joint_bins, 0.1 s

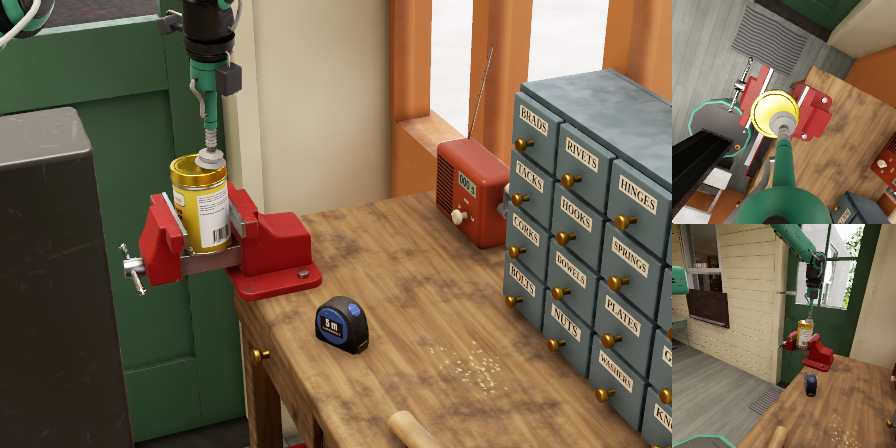R joints 40 58 9 57 7 52 106, 535 -357 1055, 12 3 -99, 50 -87 4, 0. Torso joints 921. Camera -845 -48 1706, 83 -30 -47, -35 -94 -2

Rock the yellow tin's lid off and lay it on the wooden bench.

122 127 128 129 111 127 143 0 128
